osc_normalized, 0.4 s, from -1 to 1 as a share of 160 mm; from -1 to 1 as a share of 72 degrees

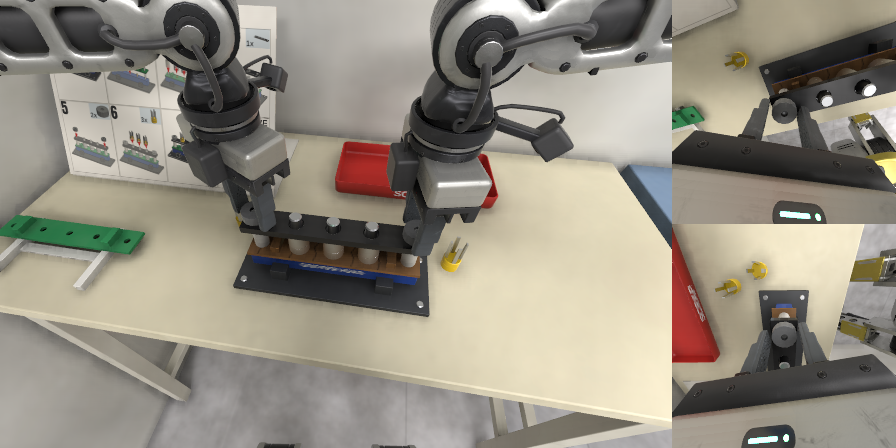R 351 -92 971, -1 0 -100, -100 -8 1, 40. L 380 110 970, 0 0 -100, -62 -79 0, 40. Base. Head 1 49. Camera 118 1 1250, 65 1 -76, 1 -100 0

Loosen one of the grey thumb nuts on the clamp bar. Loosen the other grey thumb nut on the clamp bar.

[0.002, -0.001, -0.005, 0.000, -0.002, -0.003, 1.00, 0.000, 0.000, 0.000, 0.000, 0.000, 0.000, 1.00, 0.000, 0.000, 0.000, 0.000, 0.000]
